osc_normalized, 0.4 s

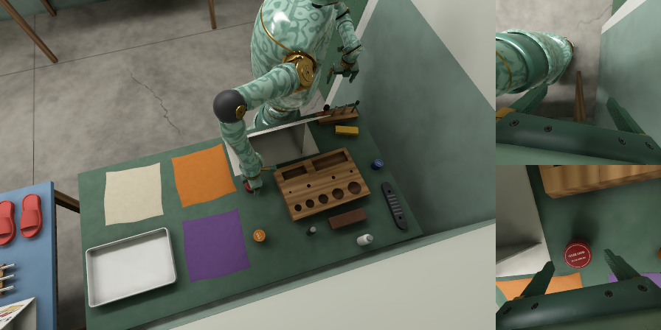R -4 -529 869, 0 1 -100, 65 -76 -1, 93. L 255 154 847, 0 0 -100, 93 36 0, 110. Base. Camera 106 -910 2000, -12 37 -92, 95 31 0

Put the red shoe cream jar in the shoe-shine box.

[-0.013, 0.007, -0.162, 0.004, -0.002, -0.003, -0.40, 0.000, 0.000, 0.000, 0.000, 0.000, 0.000, -1.00, 0.000, 0.000, 0.000]
